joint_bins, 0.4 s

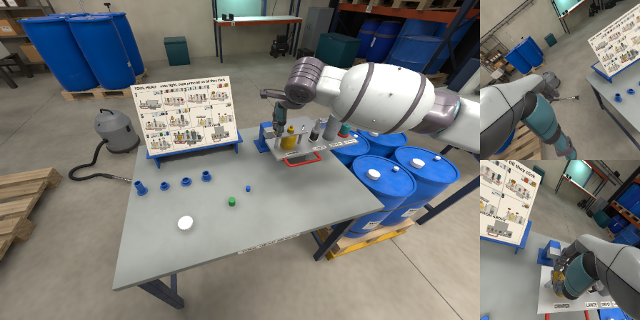R joints 103 61 -74 114 50 -84 72, 745 -307 255, 0 1 -100, 94 -34 0, 19, tips 21 37 153, 35 76 154, 8 76 154. L joints 60 79 -3 109 77 -86 20, 635 544 434, 1 0 -100, -100 -1 -1, 119, tips 21 14 152, 30 -130 154, 6 -130 154. Torso joints 430. Base. Head -14 44. Camera 218 -20 647, 70 -18 -69, -24 -97 0

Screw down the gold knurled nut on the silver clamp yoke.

129 100 129 114 119 48 228 7 128 128 128 128 128 128 128 128 128 128 128 128 128 128 128 128 255 128 128 128 128 128 128 128 128 128 128 128 128 128 128 128
